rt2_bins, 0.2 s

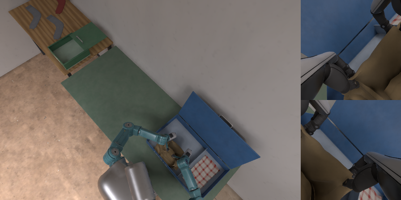R 526 -77 126, 4 1 -100, 99 11 4, 4, tips 16 34 125, 22 52 126, 4 54 125. L 525 95 125, 4 0 -100, -99 10 -4, 2, tips 15 -31 125, 22 -48 125, 2 -48 126. Base. Camera 74 -39 1827, 29 28 -91, 76 -65 4

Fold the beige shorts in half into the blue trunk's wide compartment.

0 121 127 144 128 128 128 255 128 128 128 128 128 128 128 128 128 122 128 144 128 128 128 255 128 128 128 128 128 128 128 128 128 128 128 128
